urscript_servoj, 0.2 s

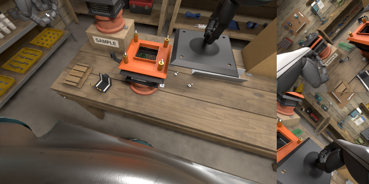R joints 134 34 -98 115 82 -83 83, 503 -107 320, -2 -1 -100, 100 -2 -2, 13, tips 15 31 124, 25 60 126, 6 58 125. L joints 39 71 15 128 77 -98 28, 441 383 320, 10 -1 -99, -99 9 -10, 3, tips 18 -33 107, 19 -57 107, 6 -44 64. Torso joints 219. Base. Camera 168 18 513, 45 13 -88, 27 -96 0
servoj([2.3351, 0.5969, -1.7165, 2.0120, 1.4347, -1.4503, 1.4434]) # right
rq_move(220) # right
set_thumb([0.015, 0.031, 0.124]) # right
set_index([0.025, 0.060, 0.126]) # right
set_middle([0.006, 0.058, 0.125]) # right
servoj([0.6749, 1.2316, 0.2577, 2.2303, 1.3385, -1.7090, 0.4860]) # left
rq_move(248) # left
set_thumb([0.018, -0.033, 0.107]) # left
set_index([0.019, -0.057, 0.107]) # left
set_middle([0.006, -0.044, 0.064]) # left
set_torso([0.219])
set_base([0.000, 0.000, 0.0000])

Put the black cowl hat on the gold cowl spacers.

servoj([2.3403, 0.4194, -1.6824, 1.8917, 1.4673, -1.4737, 1.4910]) # right
rq_move(255) # right
set_thumb([0.018, 0.048, 0.119]) # right
set_index([0.022, 0.048, 0.122]) # right
set_middle([0.006, 0.053, 0.123]) # right
servoj([0.6709, 1.2289, 0.2633, 2.2308, 1.3386, -1.7100, 0.4845]) # left
rq_move(255) # left
set_thumb([0.019, -0.035, 0.105]) # left
set_index([0.019, -0.055, 0.106]) # left
set_base([0.000, 0.000, -0.0001])
